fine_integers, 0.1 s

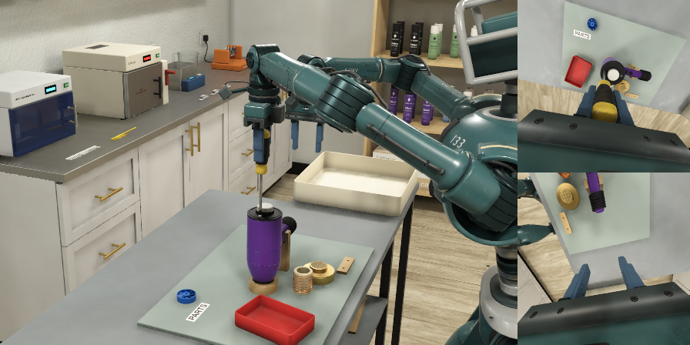R 494 -257 1113, 0 -1 -100, 100 -8 0, 52. L 529 44 1178, 1 1 -100, -7 -100 -1, 29. Base. Camera 143 1372 1622, 27 -90 -33, -96 -29 2
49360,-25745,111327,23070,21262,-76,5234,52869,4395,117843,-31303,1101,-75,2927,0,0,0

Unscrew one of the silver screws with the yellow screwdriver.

49401,-25753,111317,23073,21265,-81,5234,52855,4295,117544,-30602,-6637,-36,104,-13,2,-1
